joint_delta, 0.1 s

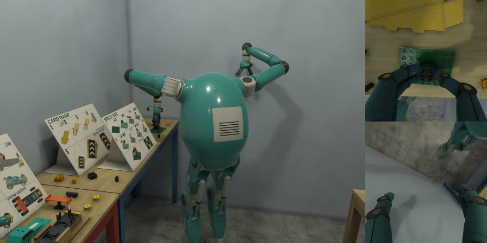R joints -53 108 98 107 -61 113 123, 294 -414 381, 0 1 -100, 0 100 1, 126, tips 0 -75 146, 12 74 147, -12 74 147. L joints 101 61 -104 103 -86 63 26, 457 215 42, -3 3 -100, 83 -56 -4, 26, tips 0 23 145, 12 -20 146, -12 -20 146. Torso joints 466. Base. Camera -1367 690 568, 91 -34 -26, -35 -94 2

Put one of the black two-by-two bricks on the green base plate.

L495499501495506499487485t500482493i500514495m500514495 B500500500
